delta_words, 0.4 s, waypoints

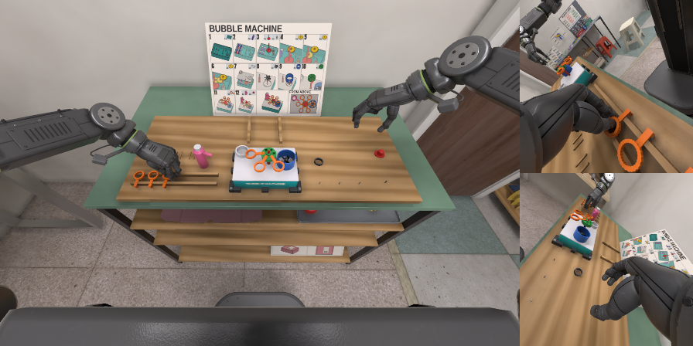R 288 363 411, -1 100 0, -93 -1 37, 46, tips 13 10 104, 20 69 105, 5 69 106, -8 34 56, -18 34 49. L -259 486 335, 6 100 -1, -98 6 21, 0, tips 12 -34 105, 20 -45 106, 6 -46 106, -8 -34 55, -18 -33 50. Base. Head 0 54. Camera 524, 0 82 58, 100 0 0

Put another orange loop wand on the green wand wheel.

R right 0 open 1t500500500i500500500m500500500r500500500l500500500 L right 12 up 26 away 3 ccw 2 open 1t501493498i500501498m500503499r500500497l500500497 B500500500
